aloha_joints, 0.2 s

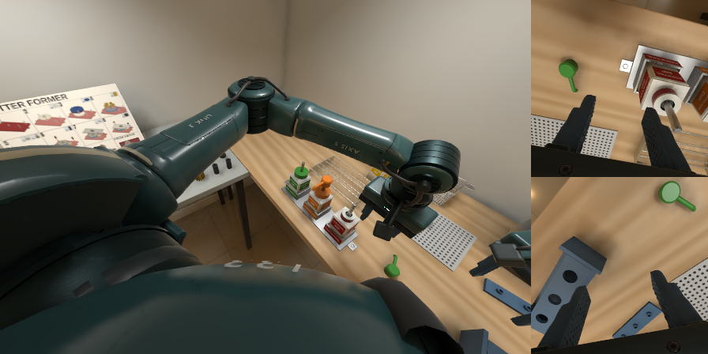R joints 98 61 -102 119 -91 89 -70, 384 -271 165, -3 -10 -99, 78 62 -9, 65. L joints 90 8 -94 98 -100 83 -111, 411 -60 160, 16 -6 -99, 38 92 0, 50. Torso joints 472. Base. Camera 96 44 540, 57 38 -73, 55 -83 0
[1.562, 0.139, -1.632, 1.715, -1.746, 1.449, -1.945, 0.45, 1.707, 1.066, -1.785, 2.083, -1.585, 1.561, -1.229, 0.59, 0.472, 0.000, 0.000, 0.000]

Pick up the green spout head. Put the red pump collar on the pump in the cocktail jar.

[1.491, -0.002, -1.689, 1.563, -1.810, 1.392, -1.937, 0.45, 1.712, 1.226, -1.819, 2.094, -1.640, 1.578, -1.268, 0.59, 0.472, 0.000, 0.000, 0.000]
